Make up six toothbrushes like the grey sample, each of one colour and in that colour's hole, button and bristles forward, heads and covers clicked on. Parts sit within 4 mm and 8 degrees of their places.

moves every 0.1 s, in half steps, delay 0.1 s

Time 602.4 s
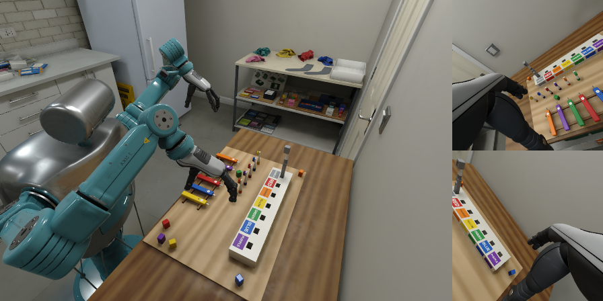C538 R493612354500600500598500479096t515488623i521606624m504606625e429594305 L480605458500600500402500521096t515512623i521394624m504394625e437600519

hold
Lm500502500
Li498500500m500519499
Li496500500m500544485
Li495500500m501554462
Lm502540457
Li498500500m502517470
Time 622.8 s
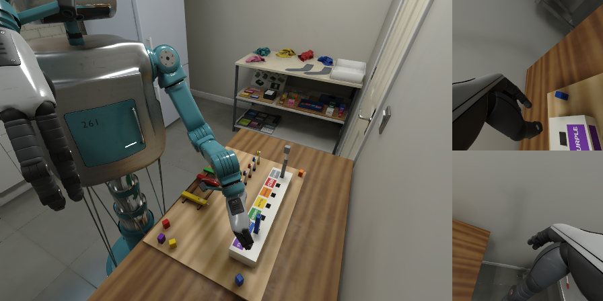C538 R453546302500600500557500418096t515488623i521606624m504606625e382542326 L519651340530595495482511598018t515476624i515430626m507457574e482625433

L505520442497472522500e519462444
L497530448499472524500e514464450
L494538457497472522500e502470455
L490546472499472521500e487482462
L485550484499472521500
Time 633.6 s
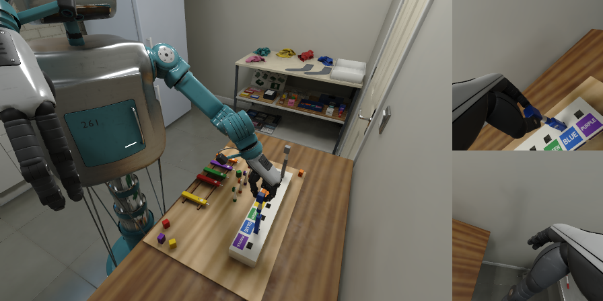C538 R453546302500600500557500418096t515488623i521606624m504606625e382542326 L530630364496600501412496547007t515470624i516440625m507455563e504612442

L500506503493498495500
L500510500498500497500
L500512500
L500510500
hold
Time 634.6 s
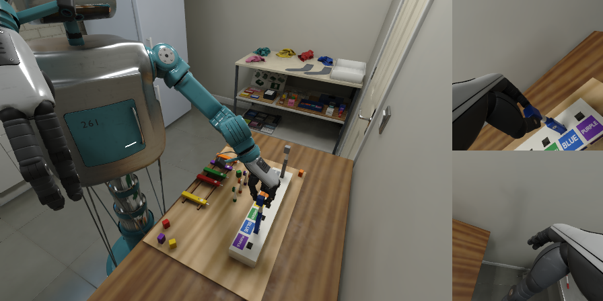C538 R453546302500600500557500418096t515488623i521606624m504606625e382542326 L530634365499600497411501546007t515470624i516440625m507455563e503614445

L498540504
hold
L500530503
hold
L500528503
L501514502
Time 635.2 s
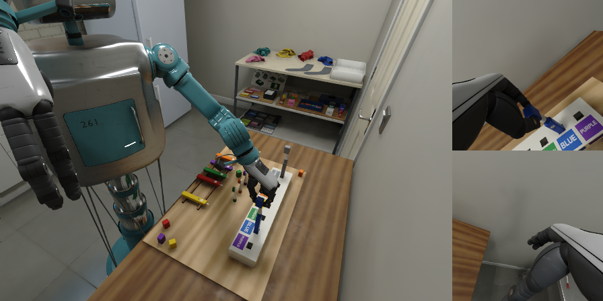C538 R453546303500600500557500418096t515488623i521606624m504606625e382542326 L530635365500600496411502546007t515470624i516441625m507455563e502615446

L503500500t504468487i506531484
L503500500t501488497i501511496
L500500500t500501500i500499500
hold
Lt500501500i500499500
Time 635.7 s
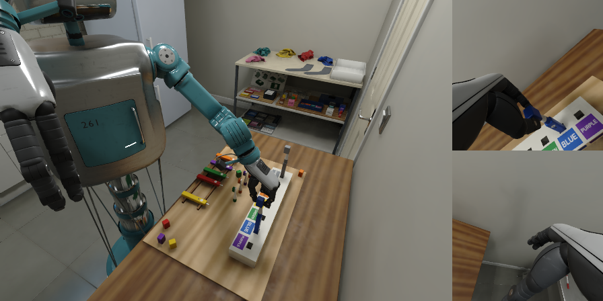C538 R453546302500600500557500418096t515488623i521606624m504606625e382542326 L530635365499600497411500546010t514472624i516439625m507455563e502614445

Lt500501500i500499500
Lt500503500i500497500
Lt500503499
L500498500i500497500m500500501
L500482500500502500500t501503500i500496500m500501505
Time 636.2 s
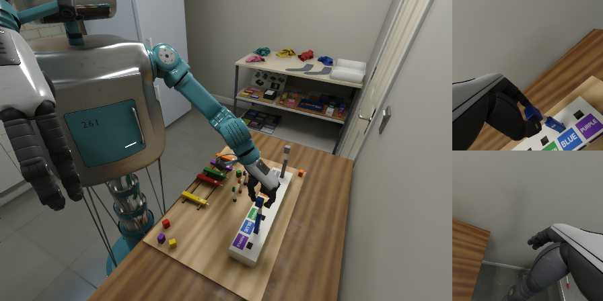C538 R453546302500600500557500418096t515488623i521606624m504606625e382542326 L530635365499600497411500546015t514475624i516435625m507455563e502614445

L498464501500504503500t501501501i500496500m500502507
L491456505498512507500m499501507
L480460511496522511500m499500506
L465472520496528514500i499499500m500500502
L453488527495532517500m500500502
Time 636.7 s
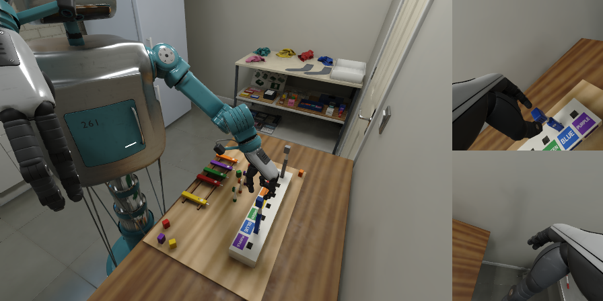C538 R453546302500600500557500418096t515488623i521606624m504606625e382542326 L526625367491600496419496558018t515476625i516431625m506457572e505612447

L446504532497532518500e500508548
L445512534497532518500m500499502
L448518534495534517500
L451522534494534518500
L451526534494532518500
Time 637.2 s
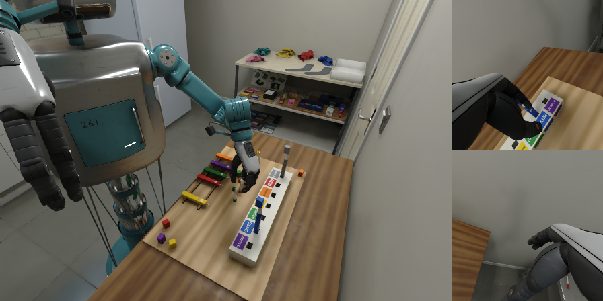C538 R453546302500600500557500418096t515488623i521606624m504606625e382542326 L511629376475597497442488580018t515476625i515430625m506456574e503615460

L451528534495532517500
L452532533497534518500
L455534533495534519500
L456536532494532518500
L456536532495532517500
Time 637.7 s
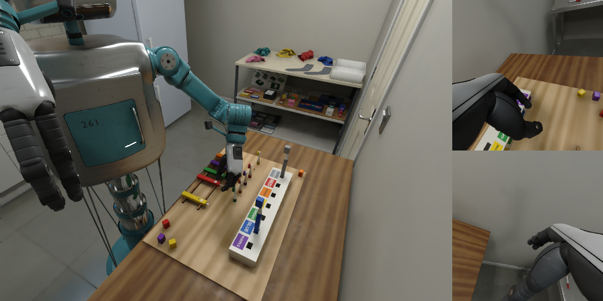C538 R453546302500600500557500418096t515488623i521606624m504606625e382542326 L499636384461592501468485593018t515476625i515430625m506456574e500617470

L458538534495534517500
L459540532495534517500
L461544531497532518500
L460546530497532518500
L461548528494534518500
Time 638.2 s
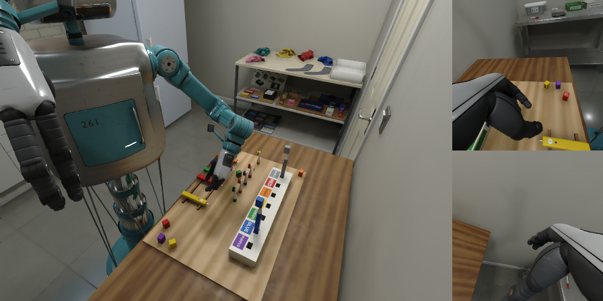C538 R453546302500600500557500418096t515488623i521606624m504606625e382542326 L487647394448585512502487599018t515476625i515430625m506456574e494620479

L464548529494534518500
L467552526495532517500
L472556522495532517500
L477558519495534517500
L481558515496532514500
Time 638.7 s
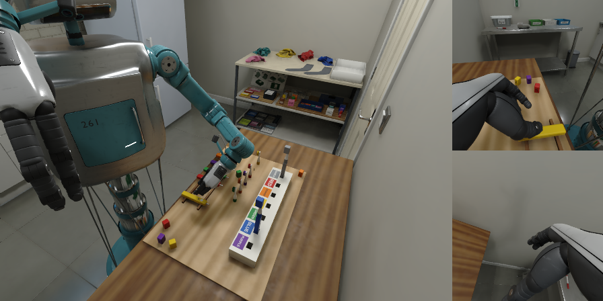C538 R453546302500600500557500418096t515488623i521606624m504606625e382542326 L479660401441577524530494595018t515476625i515430625m506456574e491623478

L486548508496526511500
L492536503497518510500
L498520501498510504500
L500506500
hold
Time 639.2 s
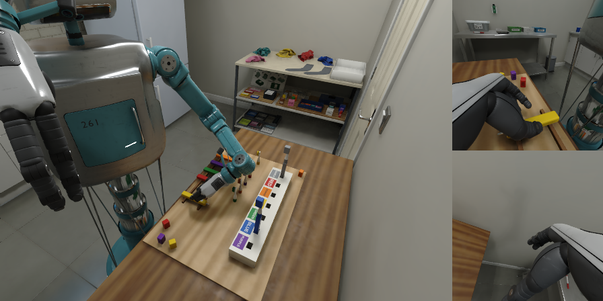C538 R453546302500600500557500418096t515488623i521606624m504606625e382542326 L476669403440573532547500588018t515476625i515430625m506456574e490625471

hold
L501516502501498502500
L501532502t500496500i500503500
L500536500t500494500i500505500
L500530500i500505500
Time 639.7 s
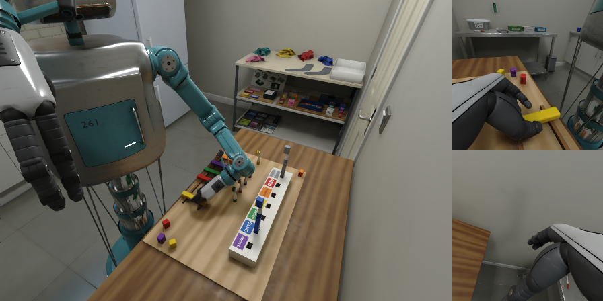C538 R453546302500600500557500418096t515488623i521606624m504606625e382542326 L476674403439573532546500589014t515473625i515433625m506456574e489626470

L500518500t500495500i500505500
Lt500495500i500505500
Li501505500
L500498500499500498500t500496499i501504499
L502486499498500494500t501490497i502510497m500500497
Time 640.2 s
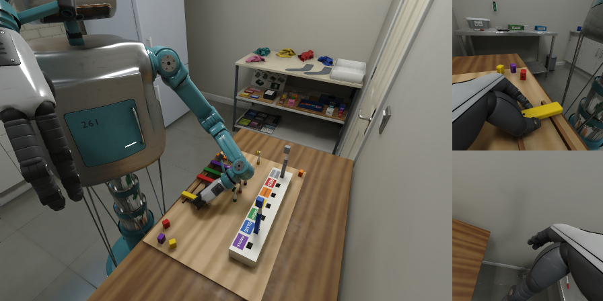C538 R453546302500600500557500418096t515488623i521606624m504606625e382542326 L476676403439573532546500589008t515470625i515437626m506456574e488627469

L508472497494500489500t501484494i502516494
L521460494489500480500t501483494i502516494m500500497
L534456491486500473500t502482494i503517494m500500497
L544458488484500467500m500500497e515486519
L552462485483500465500m500500497
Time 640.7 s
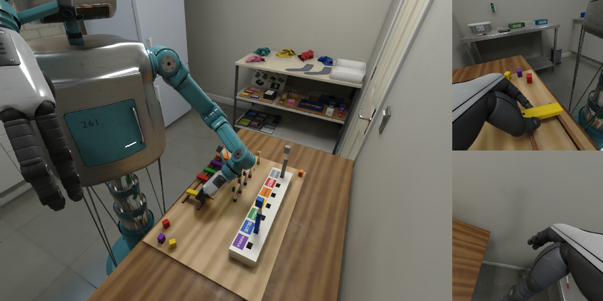C538 R453546302500600500557500418096t515488623i521606624m504606625e382542326 L482668401453585525546500589006t515468624i516438625m507456570e491624474

L554466485483500465500m500500497
L554470485481500467500
L554472488481500467500m500500497
L555474489484500467500
L557476488483500465500m500500497
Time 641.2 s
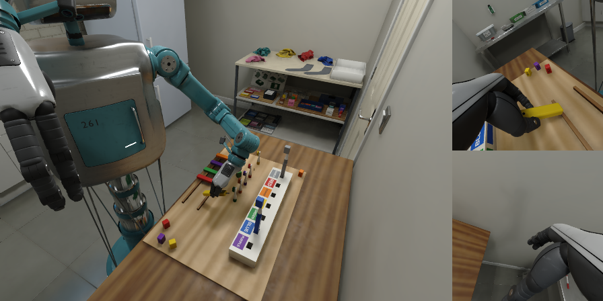C538 R453546302500600500557500418096t515488623i521606624m504606625e382542326 L498660396482598509546500589006t515468624i516438625m507456566e495620477

L557478488483500465500
L557478491483500465500
L558480492483500465500
L559482494481500467500
L560482496481500467500
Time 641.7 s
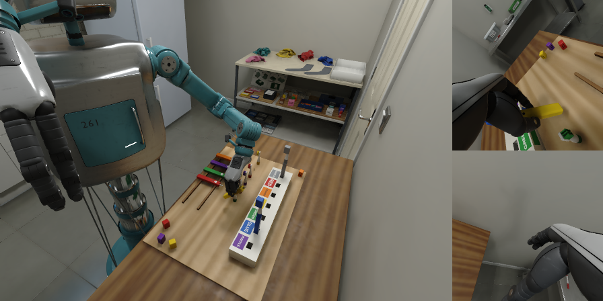C538 R453546302500600500557500418096t515488623i521606624m504606625e382542326 L516654393516598491546500589006t515468624i516438625m507456563e497616482

L562484497483500465500
L560486498483500465500
L560490498483500465500
L561494500483500465500
L560504501483500465500
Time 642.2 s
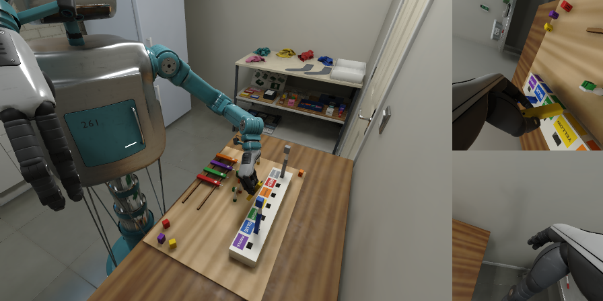C538 R453546302500600500557500418096t515488623i521606624m504606625e382542326 L533650391545586476546500589006t515468624i516438625m507456563e496615487

L555512502483500465500
L541520500486500473500e475518504
L527522499489500480500t504482494m500499499e479518499
L512516498494498489500e489510499
L504506499e496502501
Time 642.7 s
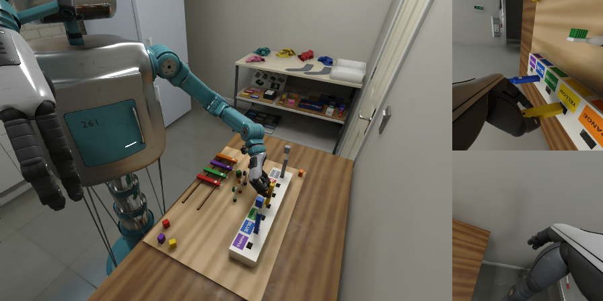C538 R453546302500600500557500418096t515488623i521606624m504606625e382542326 L543654391562571467546500589007t517468624i516438625m507455563e492618489

hold
hold
hold
L500500500500502497500
L500500500499504496500
L498502501499504496500t501483494
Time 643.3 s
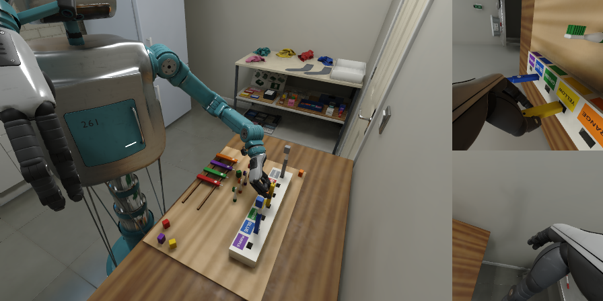C538 R453546302500600500557500418096t515488623i521606624m504606625e382542326 L544654391563570467547500588007t517468624i516438625m507455562e491618489

L498504501499504496500
L500506500
L500510500
L499512498
L499510498
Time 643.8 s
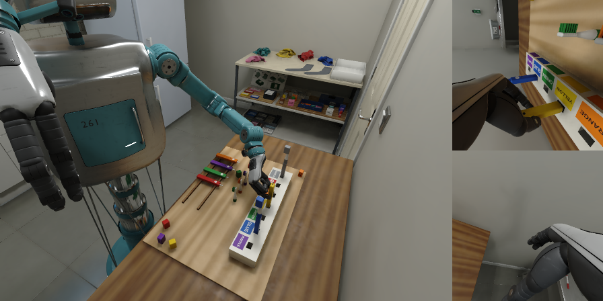C538 R453546302500600500557500418096t515488623i521606624m504606625e382542326 L544655391564568465549499587007t517468624i516438625m507455562e491618489

L500506500
hold
hold
hold
L500514500
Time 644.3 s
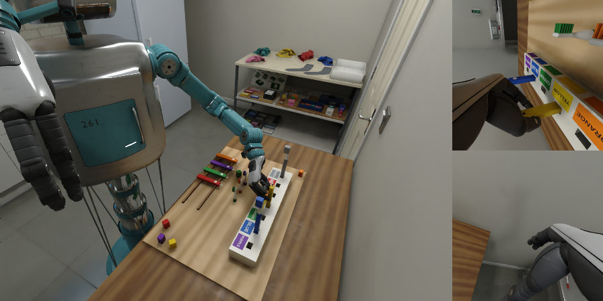C538 R453546302500600500557500418096t515488623i521606624m504606625e382542326 L544657391564568465549499587007t517468624i516438625m507455562e491618489

L500526500
L500528500
L500522500t500487496i501513496
L500514500t500496499i500504499
Lt500501500i500499500
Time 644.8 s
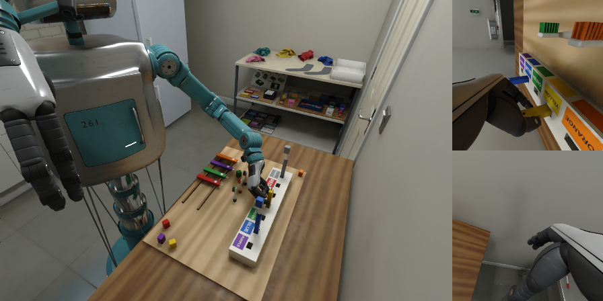C538 R453546302500600500557500418096t515488623i521606624m504606625e382542326 L544663391564568465549499587007t517469624i516437626m507455562e490619488

L500500500t500501500
Lt500502500i500499500
Li500499500
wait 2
L497498500t500502500i500498500m500501502
L484488505501496504500t499503500i500497500m500501507
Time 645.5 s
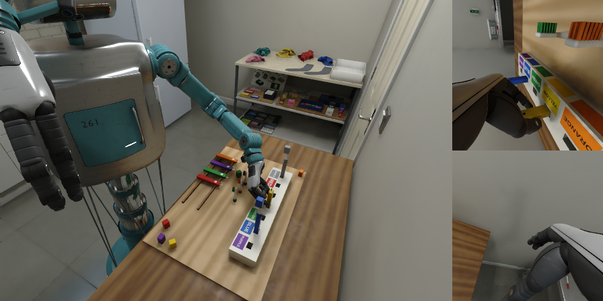C538 R453546302500600500557500418096t515488623i521606624m504606625e382542326 L544663391564568465549499587011t517471624i516435626m507455562e490619488

L465476510500490510500m500502507
L440462512501482517500i499499500m500501507e456524512
L423454505500476523500t499501500m500500502
L413456493501472524500m500500502
L409464475503472526500m500500502
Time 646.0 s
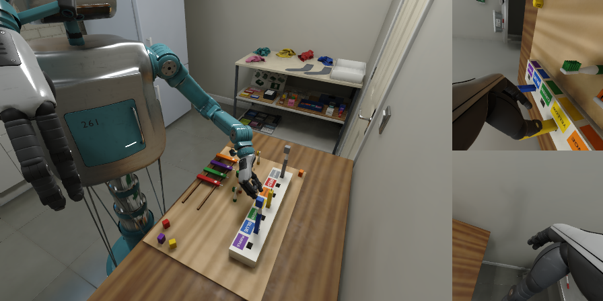C538 R453546302500600500557500418096t515488623i521606624m504606625e382542326 L529655393558577474536505593015t516474624i515432626m507457571e479626490

L409474460501472527500e442550436
L411484448500472526500m499500502e439548420
L413492442500472526500m499499502e439542413
L415498438500472526500e443532412
L416506436501474527500e464518426
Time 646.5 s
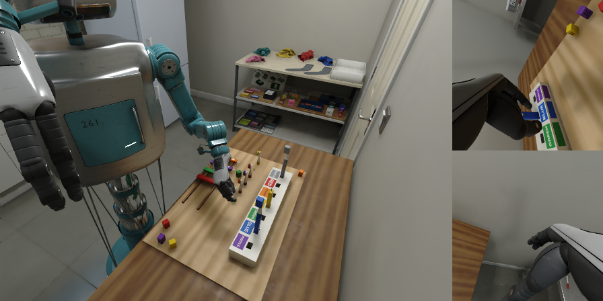C538 R453546302500600500557500418096t515488623i521606624m504606625e382542326 L507650383545588487512509599015t515474624i515432626m506457573e466636474

L419512437501474527500e488508440
L419516439500474526500e500502449
L417520441500472526500e503500452
L417526444500472526500e503498452
L418532445500474526500e502496455
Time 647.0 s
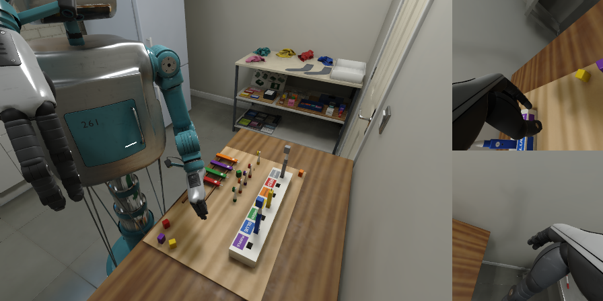C538 R453546302500600500557500418096t515488623i521606624m504606625e382542326 L484653368525597497485508599015t515474624i515432626m506456574e462638458

L421542453500474528500e502496460
L428548460500474526500e504496469
L446548474499478521500e506496482
L469540486500484516500e508498494
L486526496e506500501
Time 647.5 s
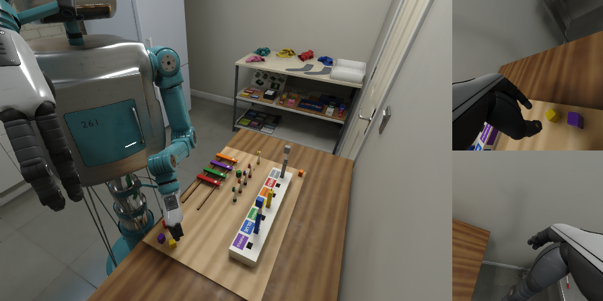C538 R453546302500600500557500418096t515488623i521606624m504606625e382542326 L464664356504600501461501592015t515474624i515432626m506456574e462637448

hold
L500500500498500501500
hold
L500502500
L502514499500502500500e518496503
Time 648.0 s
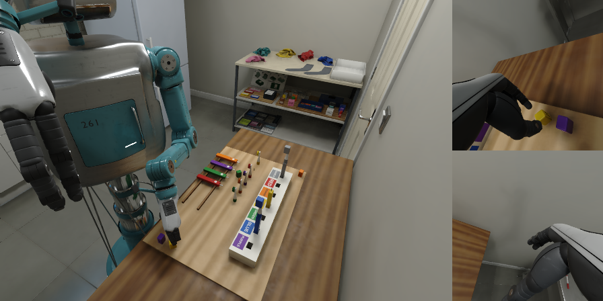C538 R453546302500600500557500418096t515488623i521606624m504606625e382542326 L462668356500600500458500591015t515474624i515432626m506456574e463637448

L502528499498504501500t500498500i500504500e532492505
L502534499t500495500i500506500e533492507
L500532500500502500500i501506500e518496506
L502518499t500496500i501507500
L501504502t500496500i501506500
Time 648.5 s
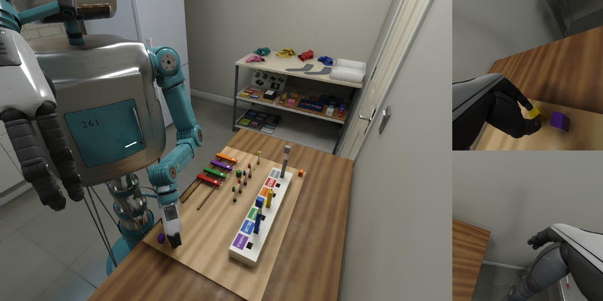C538 R453546302500600500557500418096t515488623i521606624m504606625e382542326 L463675356500600500460500592008t515470624i516438626m506456574e468636449

L504490512500502500500t500501500i500502499
L511480527500506500500t501486495i502515494m500500498
L527474553500512500500t503471488i505528486m500500497
L539474579500518500500t504462481i507535480
L548476592500520500500m500500497
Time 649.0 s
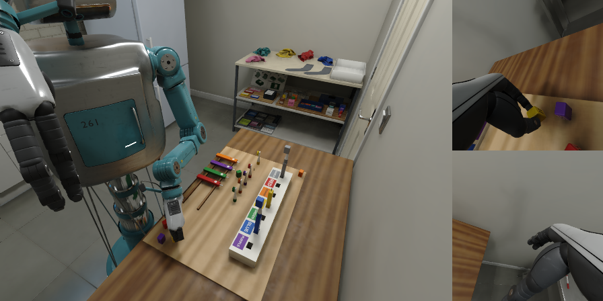C538 R453546302500600500557500418096t515488623i521606624m504606625e382542326 L465671361500600500464500593005t515469624i516442625m506456573e472635455

L553480596500520500500t505464482m500500497
L556482593501520502500i507535480m500500497
L556482593501522502500m500500497
L558484592500522500500
L561484592500520500500m500500497e571388592
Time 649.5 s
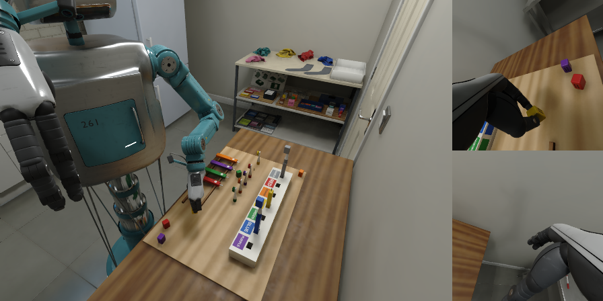C538 R453546302500600500557500418096t515488623i521606624m504606625e382542326 L481665388500600499485500599004t515467623i516441625m506456568e493618487

L562484591501520502500
L564484590501520502500m500500497
L565486589500520500500
L567486587502520499500m500499497
L567486585502522499500
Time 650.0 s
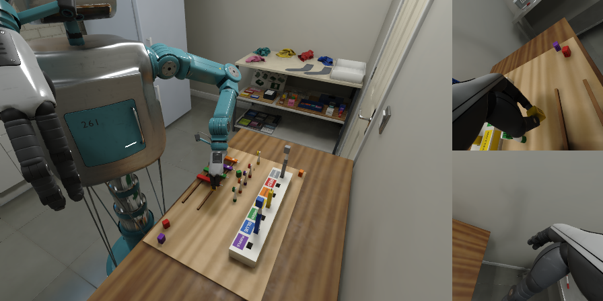C538 R453546302500600500557500418096t515488623i521606624m504606625e382542326 L498661412499600499503501600004t515467623i516441625m506456564e510577500

L567484585500522500500
L570484585500520500500
L573484582500520500500
L572486581500522500500
L572486581500522500500
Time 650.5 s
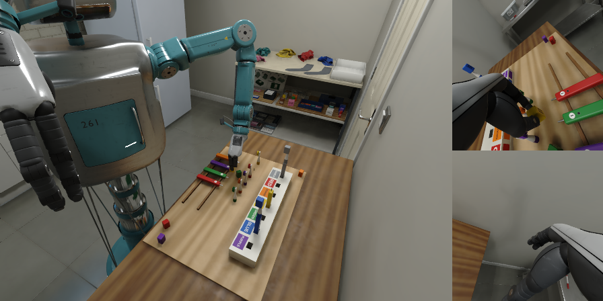C538 R453546302500600500557500418096t515488623i521606624m504606625e382542326 L517658434500600500522500598004t515467623i516441625m506455563e518542479

L575486581500522500500
L576488580501520502500
L575492578501520502500
L573496572500520500500
L560500557500516500500
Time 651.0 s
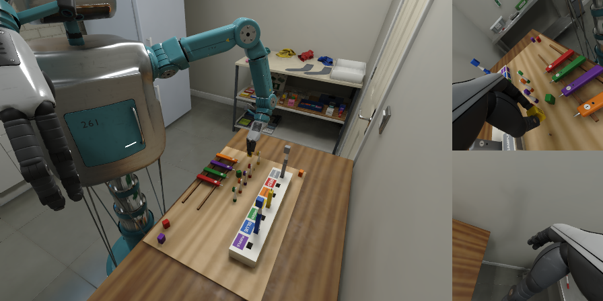C538 R453546302500600500557500418096t515488623i521606624m504606625e382542326 L537654455499600500541500591004t515467623i516441625m506455563e519545475

L544504539500512500500
L523504520
L509502505
L502500499500500497500
L500500500
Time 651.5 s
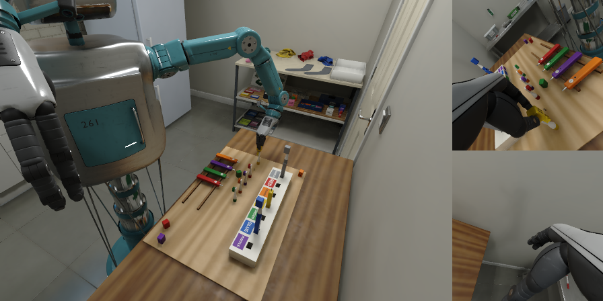C538 R453546302500600500557500418096t515488623i521606624m504606625e382542326 L545655462499600500547501588004t515467623i516441625m506455563e520550476

hold
hold
L499502498498498504500
L499504498495496507500
L500508500
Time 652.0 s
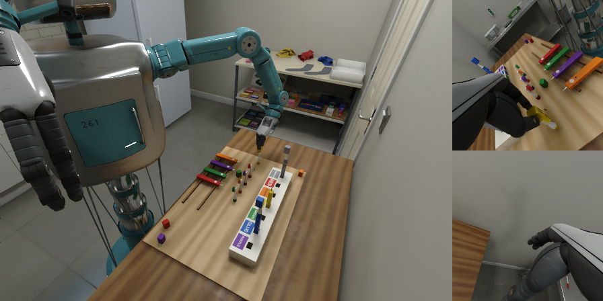C538 R453546302500600500557500418096t515488623i521606624m504606625e382542326 L544655462498600499546502589004t515467623i516441625m506455563e520550477

L501512502
L500512500
L500512500e499512511
L500508500e498510514
hold
